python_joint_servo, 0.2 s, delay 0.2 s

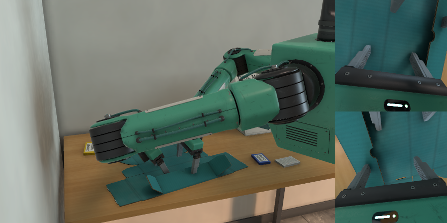R joints 84 1 -111 99 70 -76 33, 462 92 45, 18 -6 -98, 92 -34 19, 98. L joints 70 45 -96 96 99 -59 -67, 533 155 18, -16 -43 -89, -93 36 0, 90. Torso joints 666. Base. Camera -217 959 649, 63 -70 -34, -75 -66 0
right.servo_j([1.461, 0.025, -1.929, 1.723, 1.228, -1.328, 0.579])
right.gripper.move(0.098)
left.servo_j([1.221, 0.783, -1.672, 1.674, 1.736, -1.030, -1.177])
left.gripper.move(0.090)
torso.move(0.666)
base.move(0.000, 0.000, 0.000)

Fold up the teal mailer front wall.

right.servo_j([1.449, 0.000, -1.972, 1.709, 1.169, -1.338, 0.627])
right.gripper.move(0.100)
left.servo_j([1.208, 0.777, -1.680, 1.668, 1.726, -1.021, -1.189])
torso.move(0.663)
